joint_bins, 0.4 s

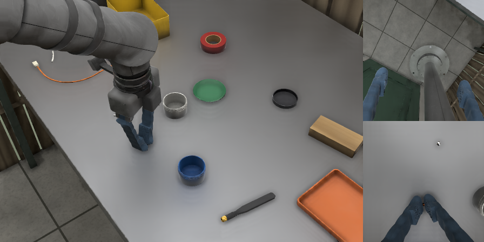R joints 110 -20 147 78 37 59 60, 614 -260 12, 0 0 -100, 94 -34 0, 3. L joints 113 19 -84 117 -101 112 -140, 340 1 285, 0 0 -100, -39 -92 0, 124. Camera 44 -453 713, 66 13 -74, 16 -99 -3

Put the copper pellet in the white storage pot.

137 126 128 131 123 135 120 9 128 128 128 128 128 128 128 255
